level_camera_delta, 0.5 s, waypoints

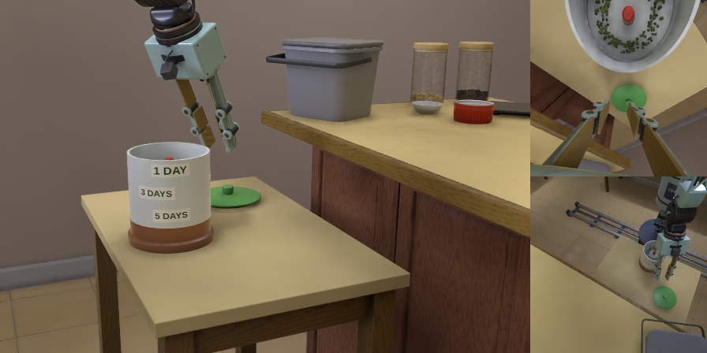R -95 272 1289, 26 90 36, -85 3 53, 45. Camera 437, 0 27 96, 100 -1 0

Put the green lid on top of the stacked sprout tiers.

R510586591503518502500
